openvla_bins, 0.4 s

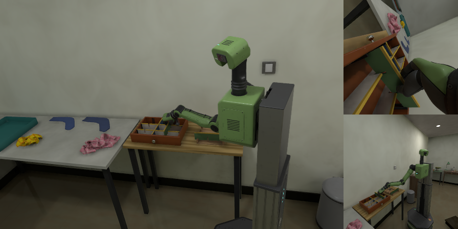R -19 70 1924, 15 48 87, -96 -14 24, 0, tips 15 39 124, 25 53 125, 6 54 125, -10 38 61. Base. Camera 1068, -12 -87 -48

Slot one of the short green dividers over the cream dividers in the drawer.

129 132 132 128 129 127 0 128 128 128 128 128 128 128 128 128 128 128 128 128 128 128
